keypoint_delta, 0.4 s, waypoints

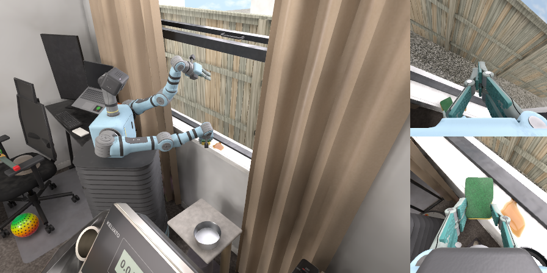R 9 855 1330, -2 75 67, 100 0 3, 49. L 19 452 1377, 66 47 58, 75 -45 -48, 0. Camera 1758, 0 53 85, 100 -1 0

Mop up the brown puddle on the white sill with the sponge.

R505522498516499505507499496 L500500500
